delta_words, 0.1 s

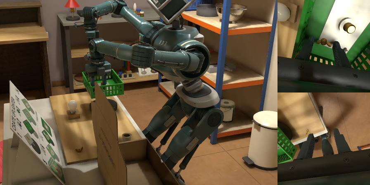R -256 549 1854, 0 100 0, -15 0 99, 44. L -187 635 1539, -1 100 2, 88 0 47, 44. Base. Camera 1522, 0 39 92, 100 0 0

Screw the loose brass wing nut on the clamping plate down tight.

R right 0 L down 4 ccw 5
